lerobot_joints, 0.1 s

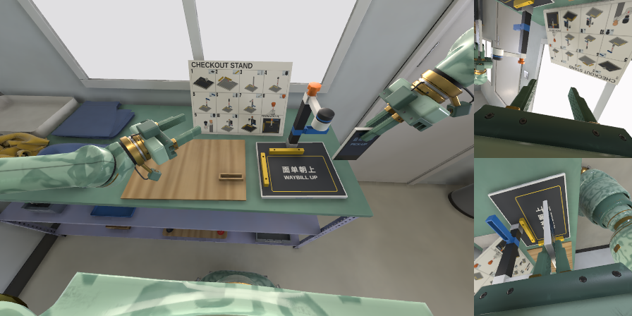R joints 114 66 -99 98 -92 99 -94, 482 -306 245, -4 41 -91, -100 -7 1, 10. L joints 89 74 -106 139 133 33 103, 478 155 253, 76 -64 -9, 64 77 0, 60. Torso joints 283. Base. Head 4 52. Camera 163 5 531, 61 4 -79, 7 -100 0
{"right_j1.pos": 114.3, "right_j2.pos": 66.1, "right_j3.pos": -99.4, "right_j4.pos": 97.6, "right_j5.pos": -92.0, "right_j6.pos": 99.3, "right_j7.pos": -94.2, "right_grip.pos": 9, "left_j1.pos": 89.5, "left_j2.pos": 74.1, "left_j3.pos": -106.0, "left_j4.pos": 138.6, "left_j5.pos": 133.1, "left_j6.pos": 33.4, "left_j7.pos": 103.1, "left_grip.pos": 54, "t1.pos": 283.2, "forward.pos": 0.0, "left.pos": 0.0, "turn_left.pos": 0.0, "pan.pos": 3.9, "tilt.pos": 52.5}

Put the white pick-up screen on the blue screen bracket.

{"right_j1.pos": 113.4, "right_j2.pos": 56.6, "right_j3.pos": -99.0, "right_j4.pos": 84.1, "right_j5.pos": -91.8, "right_j6.pos": 101.2, "right_j7.pos": -98.8, "right_grip.pos": 0, "left_j1.pos": 89.5, "left_j2.pos": 74.1, "left_j3.pos": -106.1, "left_j4.pos": 138.6, "left_j5.pos": 133.1, "left_j6.pos": 33.3, "left_j7.pos": 103.1, "left_grip.pos": 54, "t1.pos": 283.0, "forward.pos": -0.1, "left.pos": -0.2, "turn_left.pos": 0.0, "pan.pos": 3.9, "tilt.pos": 52.5}
